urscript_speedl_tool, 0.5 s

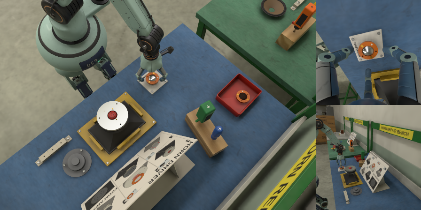R -14 994 569, 1 100 0, 2 0 -100, 77, tips 0 -47 147, 40 23 147, -41 23 147. Base. Camera 1909, 1 92 39, 100 -1 0

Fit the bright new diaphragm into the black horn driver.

speedl(in_tool([0.002, -0.009, 0.040, 0.00, 0.00, -0.02]), a=5)
rq_move(129)
set_thumb([0.000, 0.008, -0.001])
set_index([-0.007, -0.003, 0.000])
set_middle([0.006, -0.002, 0.000])
set_base([0.000, 0.000, 0.000])
